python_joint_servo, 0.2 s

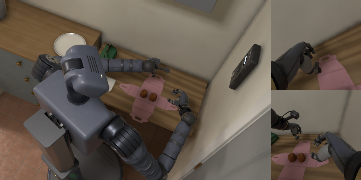R joints 9 31 -9 101 69 -52 10, 539 -174 133, 3 70 -71, 98 11 16, 32, tips 15 23 124, 24 70 126, 6 71 126, -10 40 66, -22 39 59. L joints 45 5 -56 72 2 -79 78, 640 15 76, 10 -11 -99, -91 -41 -5, 20, tips 16 -22 106, 17 -71 108, 6 -44 74, -10 -40 66, -21 -39 60. Torso joints 769. Base. Camera -217 -401 1448, 42 26 -87, 67 -74 10
right.servo_j([0.152, 0.540, -0.151, 1.756, 1.210, -0.907, 0.172])
right.gripper.move(0.032)
right.move_thumb(0.015, 0.023, 0.124)
right.move_index(0.024, 0.070, 0.126)
right.move_middle(0.006, 0.071, 0.126)
right.move_ring(-0.010, 0.040, 0.066)
right.move_little(-0.022, 0.039, 0.059)
left.servo_j([0.785, 0.083, -0.978, 1.258, 0.036, -1.379, 1.365])
left.gripper.move(0.020)
left.move_thumb(0.016, -0.022, 0.106)
left.move_index(0.017, -0.071, 0.108)
left.move_middle(0.006, -0.044, 0.074)
left.move_ring(-0.010, -0.040, 0.066)
left.move_little(-0.021, -0.039, 0.060)
torso.move(0.769)
base.move(0.000, 0.000, 0.000)

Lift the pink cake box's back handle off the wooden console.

right.servo_j([0.177, 0.497, -0.229, 1.702, 1.187, -0.907, 0.122])
right.move_index(0.023, 0.070, 0.126)
left.servo_j([0.834, 0.044, -0.988, 1.136, 0.061, -1.341, 1.292])
left.gripper.move(0.013)
left.move_thumb(0.017, -0.029, 0.107)
left.move_index(0.017, -0.066, 0.108)
left.move_middle(0.006, -0.044, 0.075)
left.move_ring(-0.011, -0.040, 0.066)
base.move(0.000, 0.000, -0.001)
